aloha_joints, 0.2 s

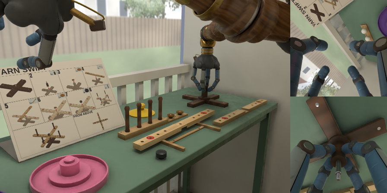R joints -9 29 70 75 -26 -86 109, 556 -578 77, 1 0 -100, -97 -23 -1, 26, tips 0 -23 178, 23 0 178, 0 23 179, -23 -1 179. L joints 71 -24 -21 138 34 -80 -42, 504 420 357, 81 0 -58, -57 -14 -81, 70, tips 0 45 179, 45 0 179, 0 -45 179, -45 0 179. Torso joints 632. Base. Camera -20 666 382, 60 -76 -25, -79 -62 0
[1.246, -0.417, -0.360, 2.402, 0.601, -1.401, -0.728, 0.36, 0.000, 0.045, 0.179, 0.045, 0.000, 0.179, 0.000, -0.045, 0.179, -0.045, 0.000, 0.179, -0.153, 0.503, 1.224, 1.316, -0.460, -1.505, 1.911, 0.13, 0.000, -0.023, 0.178, 0.023, 0.000, 0.178, 0.000, 0.023, 0.179, -0.023, -0.001, 0.179, 0.632, 0.000, 0.000, 0.000]

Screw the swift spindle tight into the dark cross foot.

[1.246, -0.417, -0.359, 2.402, 0.602, -1.402, -0.728, 0.36, 0.000, 0.045, 0.179, 0.044, 0.000, 0.179, 0.000, -0.045, 0.179, -0.045, 0.000, 0.179, -0.189, 0.558, 1.333, 1.319, -0.533, -1.474, 2.328, 0.06, 0.000, -0.012, 0.172, 0.006, 0.001, 0.169, -0.002, 0.005, 0.170, -0.005, 0.000, 0.170, 0.632, 0.000, 0.000, 0.000]
